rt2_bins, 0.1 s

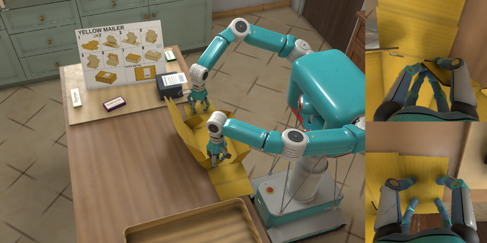R 566 -244 15, -1 -1 -100, -72 -69 1, 56, tips 0 -35 123, 34 0 123, 0 34 123, -34 0 123. L 598 102 38, -1 9 -100, 57 82 7, 23, tips 0 30 123, 9 0 124, 0 -7 125, -8 0 125. Base. Camera 986 1001 1329, -18 -66 -73, -96 28 -2

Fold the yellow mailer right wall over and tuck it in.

0 128 128 128 128 128 128 140 128 128 128 128 128 128 128 128 128 128 128 128 128 128 127 127 127 130 246 128 120 125 120 128 121 128 137 120 137 128 120 128 128 128
